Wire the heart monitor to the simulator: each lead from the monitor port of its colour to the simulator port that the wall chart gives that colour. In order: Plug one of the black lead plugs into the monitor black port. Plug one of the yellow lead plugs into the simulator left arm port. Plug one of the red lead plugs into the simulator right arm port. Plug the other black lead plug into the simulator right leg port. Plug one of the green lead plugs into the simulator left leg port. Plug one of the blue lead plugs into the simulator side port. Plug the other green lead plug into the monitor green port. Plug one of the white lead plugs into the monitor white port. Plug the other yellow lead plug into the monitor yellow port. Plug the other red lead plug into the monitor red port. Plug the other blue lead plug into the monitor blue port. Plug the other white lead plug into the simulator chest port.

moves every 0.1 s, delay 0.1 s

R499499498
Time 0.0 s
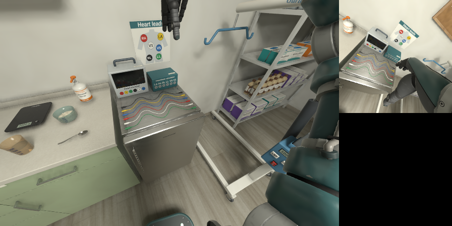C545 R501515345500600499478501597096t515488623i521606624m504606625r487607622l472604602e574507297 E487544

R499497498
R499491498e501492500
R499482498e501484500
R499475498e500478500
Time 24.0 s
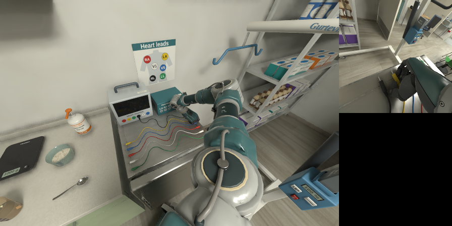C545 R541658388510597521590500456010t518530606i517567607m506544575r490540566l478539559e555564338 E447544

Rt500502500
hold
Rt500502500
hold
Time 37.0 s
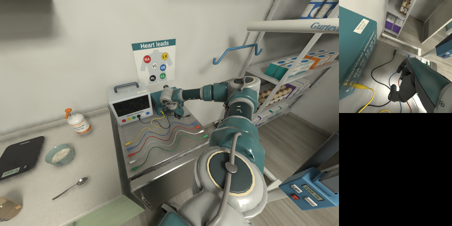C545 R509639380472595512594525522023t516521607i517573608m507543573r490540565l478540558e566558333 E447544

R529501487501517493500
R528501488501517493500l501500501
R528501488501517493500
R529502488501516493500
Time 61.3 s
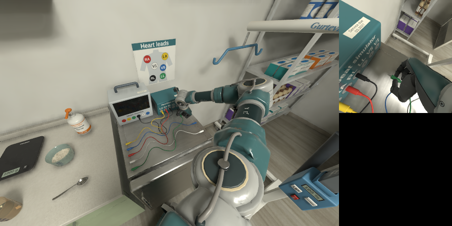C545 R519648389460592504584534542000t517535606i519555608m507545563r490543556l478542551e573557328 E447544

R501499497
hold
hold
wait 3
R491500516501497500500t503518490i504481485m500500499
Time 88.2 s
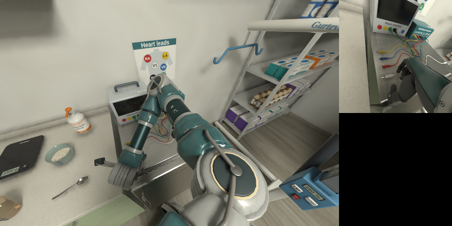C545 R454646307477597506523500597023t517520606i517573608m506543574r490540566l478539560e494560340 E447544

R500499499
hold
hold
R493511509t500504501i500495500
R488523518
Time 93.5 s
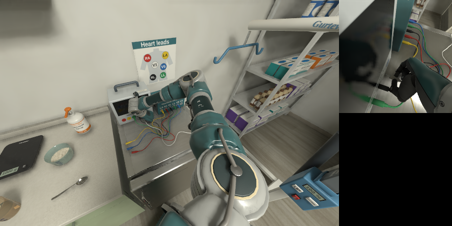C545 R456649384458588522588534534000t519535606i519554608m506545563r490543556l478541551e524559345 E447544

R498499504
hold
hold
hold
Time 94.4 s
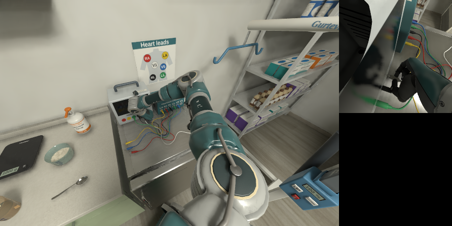C545 R456648385457588522588534534000t519535606i519554608m506545563r490543556l478541551e523559345 E447544

R501498496505499502500
R500498500504499502500t500519488l500501500
R498498503
R498499503
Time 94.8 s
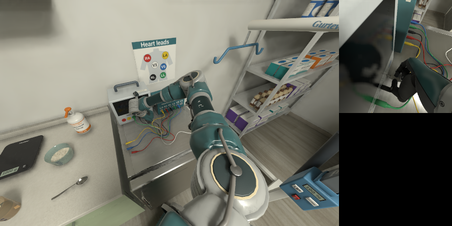C545 R456648385455586526586534537000t518535606i519554608m506545563r490543556l478542551e525559345 E447544

hold
hold
R500498498
R501498496500500500500
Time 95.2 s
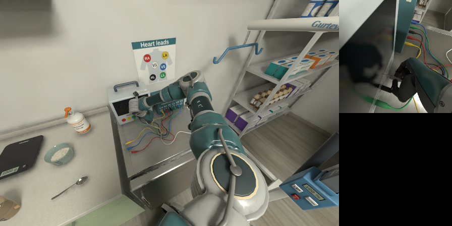C545 R456648385455586526586534537000t517535606i519554608m506545563r490543556l478542551e524559345 E447544

R501500496495500498500
R501502498490500496500
R499501501492500496500
R498500503
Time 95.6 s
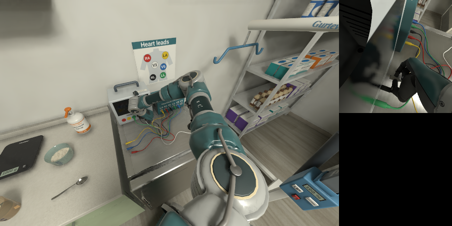C545 R456649384459589518588534534000t517535606i519554608m506545563r490543556l478542551e523559345 E447544

R498500503
hold
hold
R498500501500500500500
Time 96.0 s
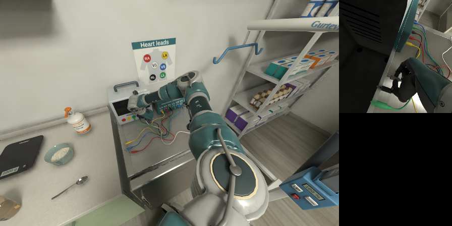C545 R456649385459590517588534534000t516535606i519554608m506545563r490543556l478542551e522560346 E447544

hold
R499499499
R503498491503499501500
R508497482505498502500
R512497476507497503500
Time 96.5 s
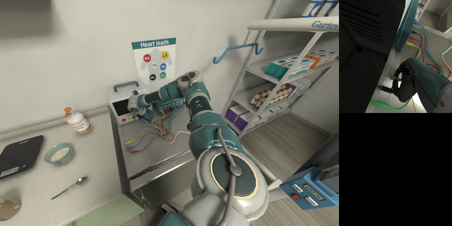C545 R457649383458589518587534535000t516535606i519554608m506545563r490543556l478542551e526559345 E447544

R512496477507497503500
R507497485
hold
hold
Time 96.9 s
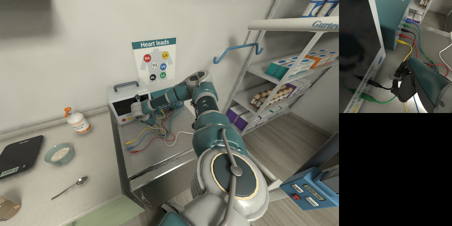C545 R460648376454586524585534540000t516535606i519554608m506545563r490543556l478542551e531559345 E447544

R500500499
Rt504519489
hold
R500499498501500500500
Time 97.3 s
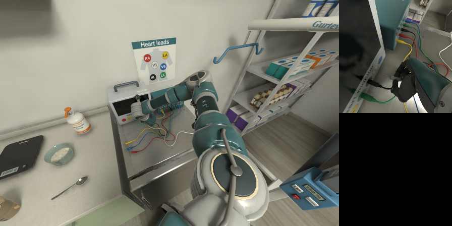C545 R460648376455586523585534540000t517535606i519554608m506545563r490543556l478542551e531559344 E447544

hold
hold
hold
hold
hold
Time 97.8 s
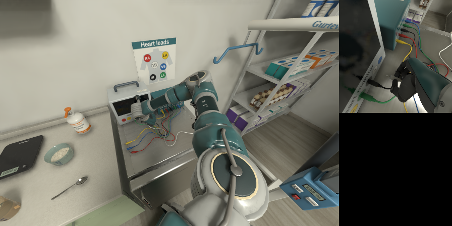C545 R460648376455586524585534541000t517535606i519554608m506545563r490543556l478542551e531559345 E447544

R497500506497504499500
R493500514495509498500
R490500518495509498500
R491500516497506499500
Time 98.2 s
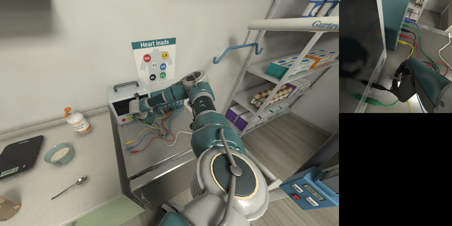C545 R458648380458588523588534532000t518535606i519554608m506545563r490543556l478542551e527559345 E447544

R494499512
R496499507
R498499503
hold
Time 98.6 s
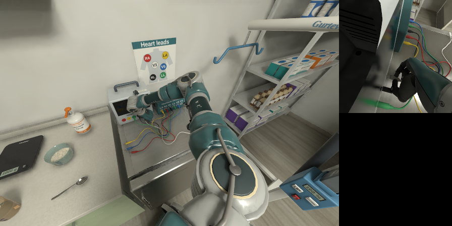C545 R456648385459588523590534528000t517535606i519554608m506545563r490543556l478542551e522560345 E447544

hold
hold
hold
hold
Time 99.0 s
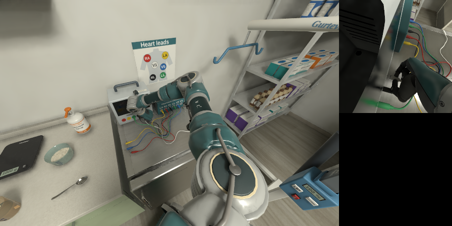C545 R456648385459588523590534529000t517535606i519554608m506545563r490543556l478542551e522560345 E447544

hold
R501499497
R503499494e502497500
R503499494503500501500e503497500
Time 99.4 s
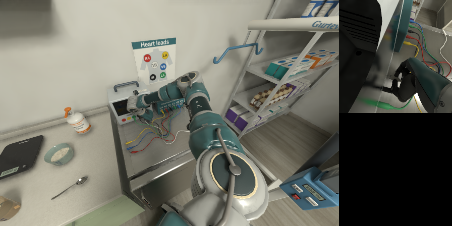C545 R456649384459588523590534529000t518535606i519554608m506545563r490543556l478542551e523560345 E447544

R501498497505500502500
R499498500504500501500
R498499503
R498499503
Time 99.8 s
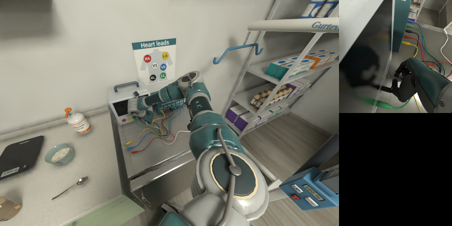C545 R456649385458586527589534530000t518535606i519554608m506545563r490543556l478542551e523560345 E447544

hold
hold
hold
R500499498
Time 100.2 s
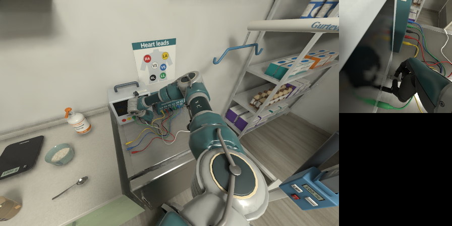C545 R456649385458586527589534530000t517535606i519554608m506545563r490543556l478542551e522560345 E447544

R502499495499500500500
R502500495494501498500
R501501498490502496500
R498501501492501497500
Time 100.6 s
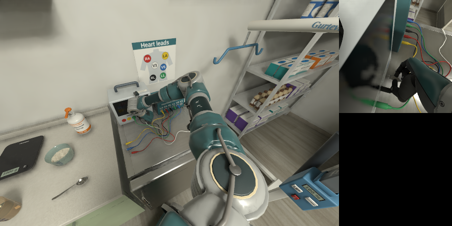C545 R457649384460588523590534528000t518535606i519554608m506545563r490543556l478542551e523560345 E447544

R497500503496500499500
R498500503
hold
hold
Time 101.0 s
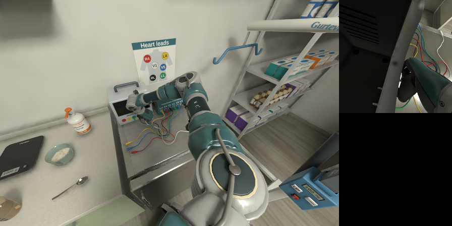C545 R456649385461590518590534525000t517535606i519554608m506545563r490543556l478542551e520561345 E447544

hold
R500498501507500502500
R501496501514499504500t504518490
R501494501515498505500i504482486
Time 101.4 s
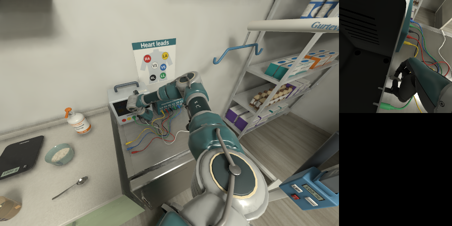C545 R456649386459588523590534528000t517535606i519554608m506545563r490543556l478542551e521560345 E447544

R500493501513498505500
R500494502508498503500t504518490i504483487
R499496504503498501500
R497497505
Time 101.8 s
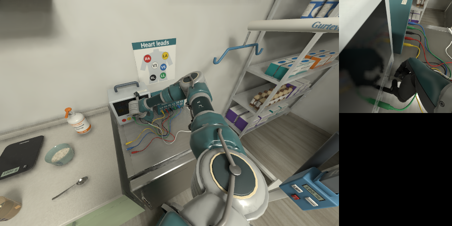C545 R456648386454582534587534535000t518534607i519554608m506545563r490543556l478542551e525560345 E447544

R496497506
R495497507
R495497508
R496497507
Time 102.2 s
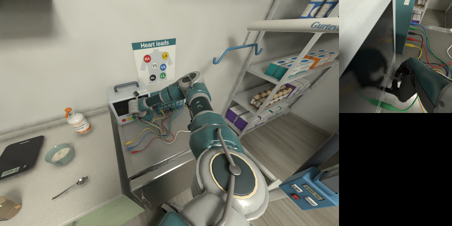C545 R455648389454582533587534536000t517534606i519554608m506545563r490543556l478542551e523560345 E447544

hold
hold
R499497501t502509496i502490494
R500497498t501500500i500499500
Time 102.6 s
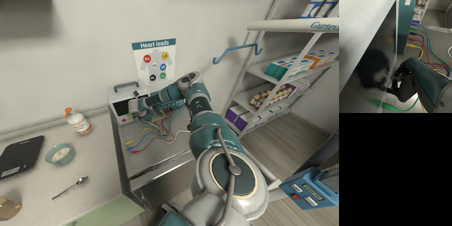C545 R455648389454582533587534536000t517534606i519554608m506545563r490543556l478542551e523561345 E447544

R501497498t500499500i500501500
R501496497t500498500i500502500
R503486492t500497500i500502499
R505476485500499500500i500502499
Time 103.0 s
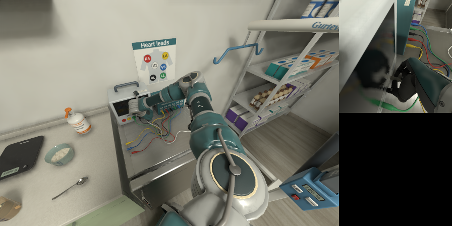C545 R456645387454582534587534536004t518532607i519558609m506545563r490543556l478542551e525559345 E447544

R505475471500497499500t499492501i498510499m500499504r500499504l501498502e514488500
R503483461501494497500t499488500i498515499m500500506l500499503e510491500
R497491458501490494500t499489501i498514500m500500506r500498507l501498506e500495501
R491497462501486492500t499495500m500500506l500499504
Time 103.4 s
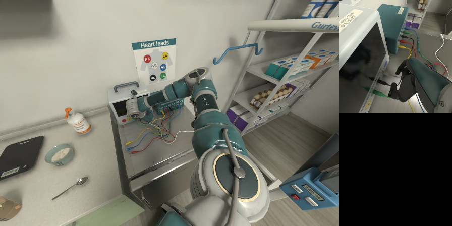C545 R456638374455584530585530544022t517521607i517571608m506545568r490542560l478540554e529556345 E447544

R488500466501485492500t500499499m500499505r500500503
R488501470502484491500m500499504r500500502l500500502
R489501472502484491500r500500502
R489501473501484492500m500500501e484495499
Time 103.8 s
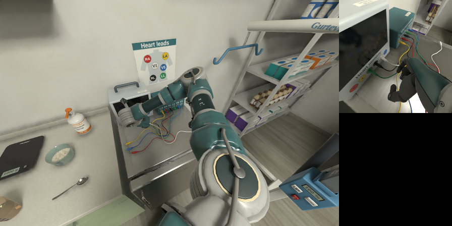C545 R452639362459588523577520560024t517520606i516574608m506544573r490541564l478540557e525556345 E447544

R490501473501485492500m500500501l501500501
R489501473502485491500r500499501l501500501
R489502473502484491500
R488504472501484492500l500499501
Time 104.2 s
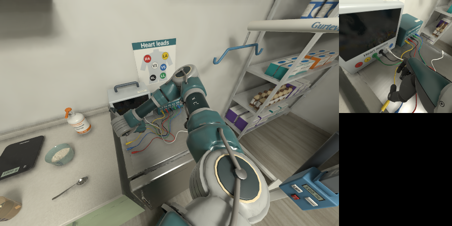C545 R448639351466593516564510576024t517520606i516574608m506544574r490540566l479540559e517554345 E447544

R488505471501485492500
R487508470501485492500
R487512470501486492500
R488514472501489494500
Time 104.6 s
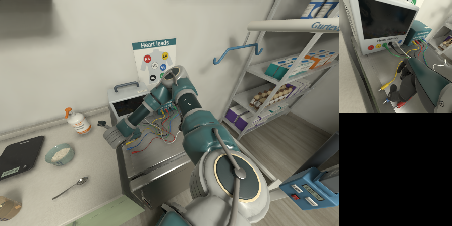C545 R442643338475596510544502590024t517520606i516574608m506544574r490540566l479539560e504555343 E447544

R493510482501493496500
hold
hold
hold
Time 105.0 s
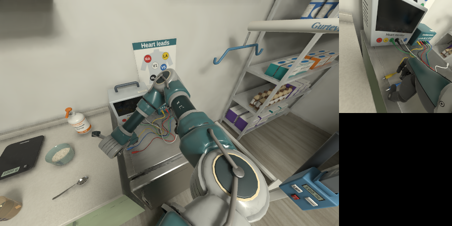C545 R441646334478597510538499593024t517520606i516574608m506544574r490540566l479539560e500557342 E447544

hold
hold
R495512509500498500500t500505500i501495500
R490524517500496501500
